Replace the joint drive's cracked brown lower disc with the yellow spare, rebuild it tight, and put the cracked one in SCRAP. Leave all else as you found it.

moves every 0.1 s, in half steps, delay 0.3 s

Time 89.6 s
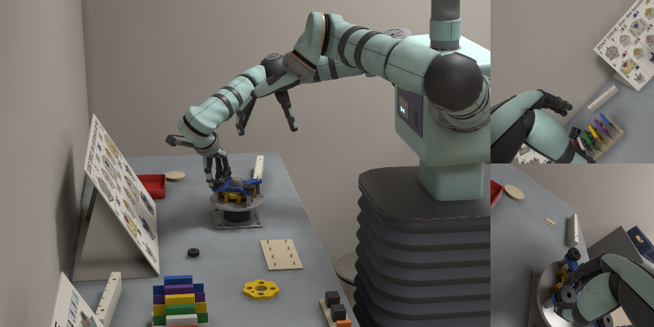C520 R484684732500600500551500586020t513523604i518556606m503556605e523619759 L513612617500600500599500512081t513510603i518411604m503410605e586576563

R504496498500502500500t499508498i500494498m500497499
R504496498500506500500t500499500i500499500m500501500
R504496498500518500500i500501500
R504496498500534500500t500498500i499501500m500502500
R504496500500560500500t500498500i499502500m500502500
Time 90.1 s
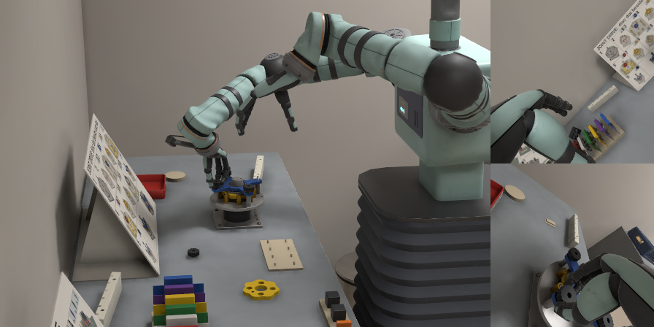C520 R484684732500600500552500586021t513523604i519557606m503556605e523619759 L514612617500600500599500512081t513510603i518411604m503410605e586576563

R502496500500586500500t500497500i500502500m500503500
R502496502500600500500t500496500i500504499m500503500
R502496502500604500500t499497500m500503500
R502498504498604502500i500502500e505512532
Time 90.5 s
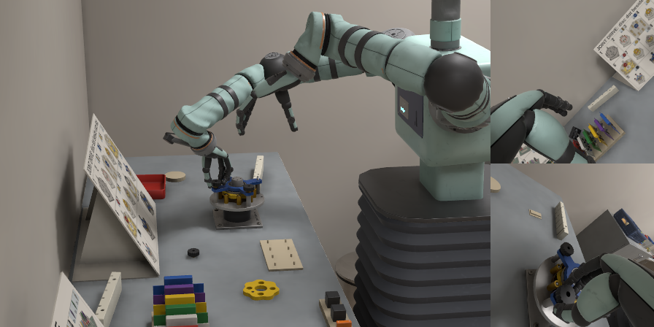C520 R484684732500600500578500562026t513520604i518559606m503559605e522617756 L514612617499600500599500512081t513510603i518411604m503410605e586576563

R502498504498604502500e513528558
R504498504498604500500e524542573
R504496504500604500500i500499500
R502496504500604500500
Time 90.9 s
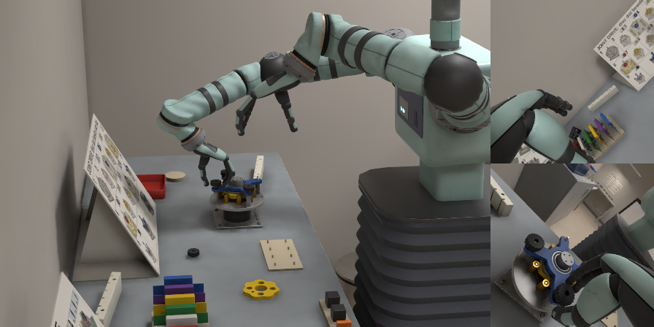C520 R484684731499600500599501487033t513517604i518563605m503562605e524620763 L514612617500600500599500512081t513510603i518411604m503410605e586576563

R502496504498604500500
R502496504498604502500
R504496502498604502500
R504496502498604502500
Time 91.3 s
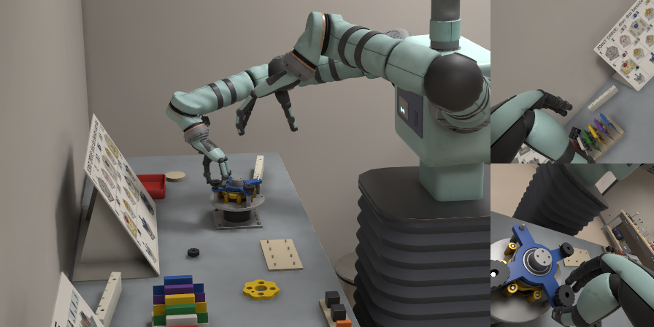C520 R484684732501600501552501414033t513517604i518562606m503562605e532624782 L514612617500600500599500512081t513510603i518411604m503410605e586576563

R502498502498604502500
R504498500498600502500
R506496498498592502500
R508496496498586502500e512486516
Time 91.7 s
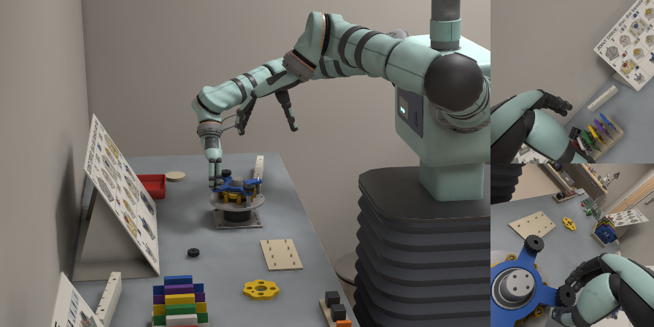C520 R484684732501600502484502401033t513517604i518562606m503562605e542620798 L514612618500600500599500512081t513510603i518411604m503410605e586576563

R506496496500588502500e512526506
R502496498500594502500
R500494500500600504500
R500494500502604504500
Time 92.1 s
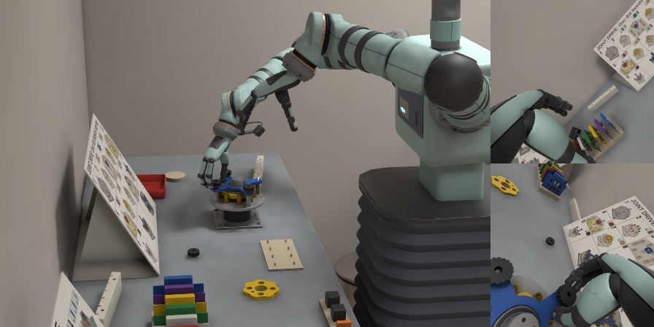C520 R485684732502600500424502435033t513517604i518562606m503562605e546618802 L514612617500600500599500512081t513510603i518411604m503410605e585576563

R502494498502604502500
R502494496504596502500
R502494498504560504500
hold
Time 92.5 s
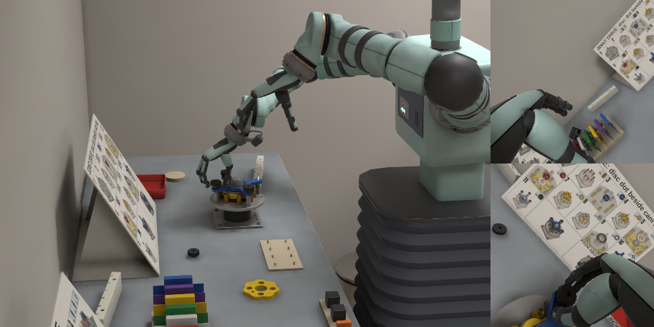C520 R484684732502600499400502506033t513517604i518562606m503562605e542627795 L514612618500600500599500512081t513510603i518411604m503410605e585576563

hold
hold
hold
Rt500503500i500496500m500498500
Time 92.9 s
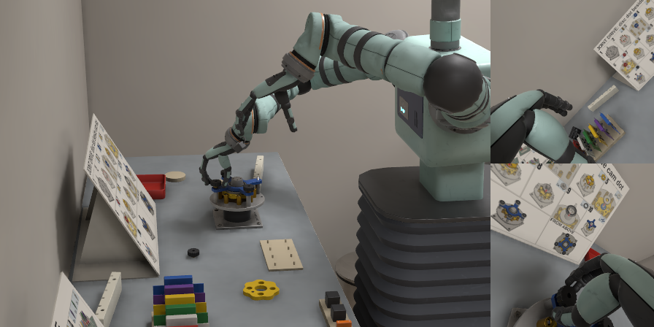C520 R484684732500600499409500542033t513517604i518562606m503562605e539630790 L514612617500600500599500512081t513510603i518411604m503410605e586576563

R500498500t500505500i500494500m500495500
R500498500500496500500i500494500
R502496500500490500500t500504500m500495500
R504496500500476500500t501508498i499494498m501498499
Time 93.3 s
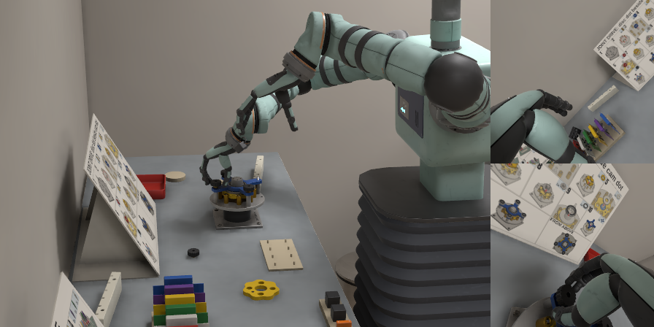C520 R484684732500600500409500541030t513518604i518560606m503561605e539630789 L514612617500600500599500512081t513510603i518411604m503410605e586576563

R504498502500456500500t502523492i499484494m501494497
R504498502500428500500t504533485i499476490m501490496
R502496502500406500500t503534483i499475489m500489495e529462549
R502496502498394498500t504536481i496475488m500488495
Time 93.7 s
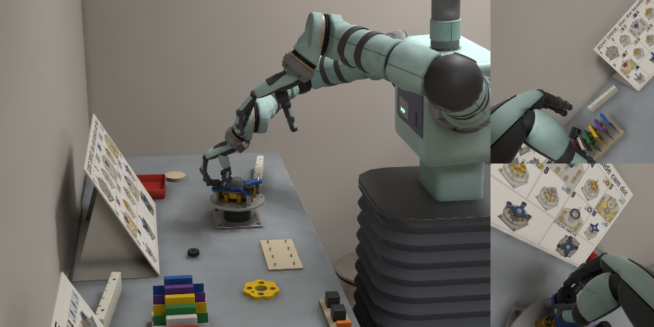C520 R484684732500600500404500528022t513522604i518557605m503557605e541628793 L514612617500600500599500512081t513510603i518411604m503410605e586576563

R502496502498392498500t507534483i494478490
R500496502498400500500t507529487i497480492m501490497
R498496504498408502500t506523491i498483494m501493498
R498496504498408502500t505517494i499487496m501496499
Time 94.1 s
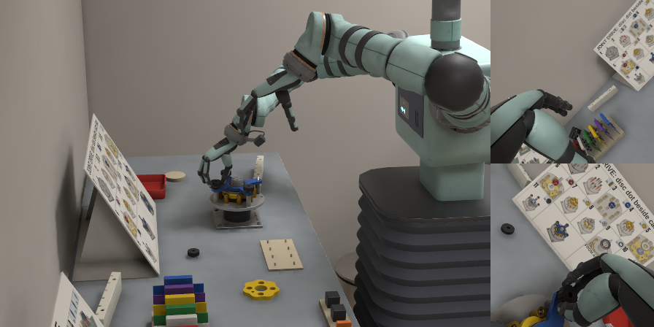C520 R485684732501600501409502458018t510525603i519555605m503557604e546620801 L514612617499600500599501512081t513510603i518411604m503410605e586576563

R498496502500402500500t502512496i500490497m501498499
R498496500498396500500t499506498i499494498m501500500
R500496498498394498500t498505499
R500496498498392500500t498510497i499490497m501498499
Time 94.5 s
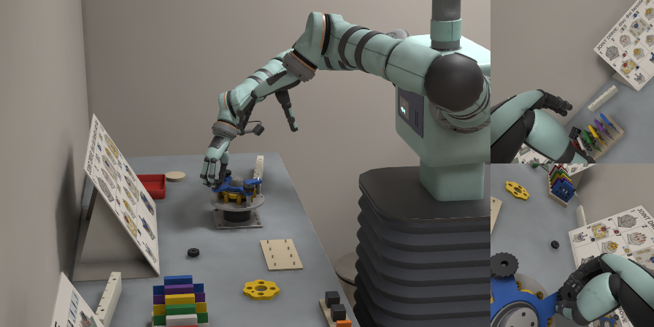C520 R484684732500600502469502405020t515524604i518557605m503556604e543619799 L514612617499600500599500512081t513510603i518411604m503410605e585576563

R500496498500392500500t499519494i499484495m500495498
R500496498500392500500t501530487i499478491m500491496
R500496496500392500500t502535482i499474488m500488495
R502496496502390500500t502535482i499473488
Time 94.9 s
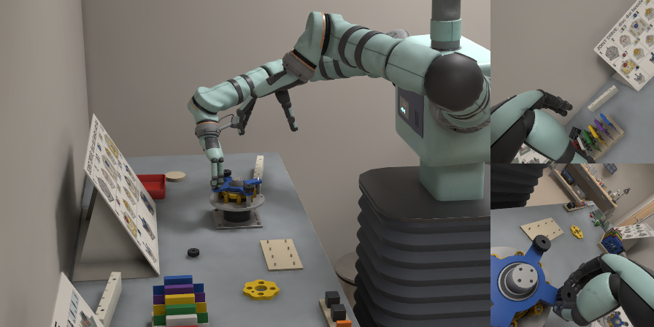C520 R484684732500600500538500408021t515523604i518557605m504557604e533625784 L514612618499600500599500512081t513510603i518411604m503410605e585576563

R502496496502392500500i499472488m501488496
R502496496502392500500t501533484i498475489m501489496
R504496496502392502500t500528488i498479492m501491497
R504496496502390502500t501522491i497484494m501493498e491486462
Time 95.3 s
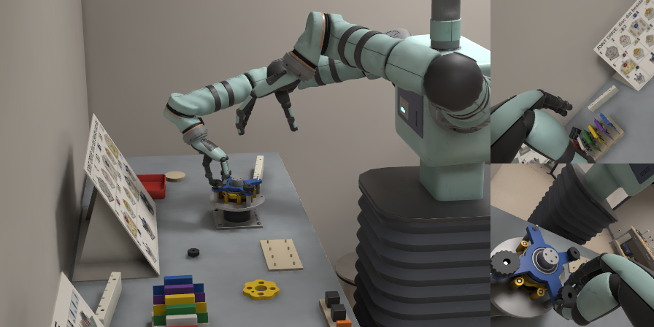C520 R484684732500600499597500474019t514524604i519555605m503556604e525624764 L513612618500600500599500512081t513510603i518411604m503410605e585576563

R504496498502390500500t502515495i495489496m501496499e492474482
R504496498502416500500t502510497i495491497m501497499e494476494
R504496498500460500500t502508498i497493498m500498499
Rt501508498i499493498
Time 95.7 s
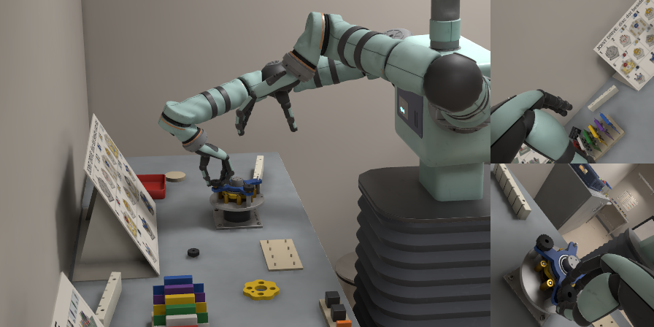C520 R484684732500600500590500545019t511524604i521555605m503556605e523621757 L514612617500600500599500512081t513510603i518411604m503410605e586576563

Rt501513496i499490497m500497499
Rt501520493i499485495m501494498
Rt501521493
Rt501517495i498487496m501495499
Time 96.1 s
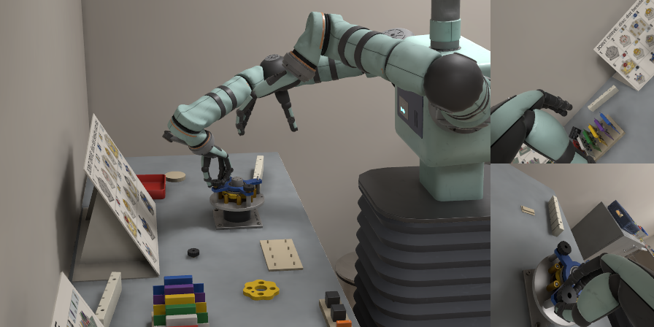C520 R484684732500600500574500567021t513523604i519556605m503556604e522619757 L514612617500600500599500512081t513510603i518411604m503410605e586576563

R504490498t501514496i498488497m501496499
R504482498t501513497i498489497
R504474498t501512497i499490497m500497499
R504470498t501511497
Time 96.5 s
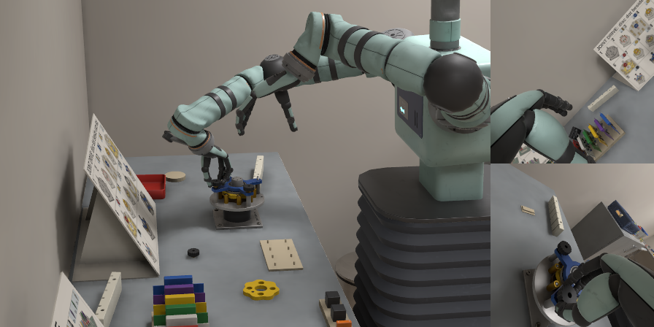C520 R484684732500600500574500567020t513523604i519556605m503556605e522619757 L514612617500600500599500512081t513510603i518411604m503410605e586576563

R502476502i499491497
R502488502t501511497i499492498
hold
Rt502510498
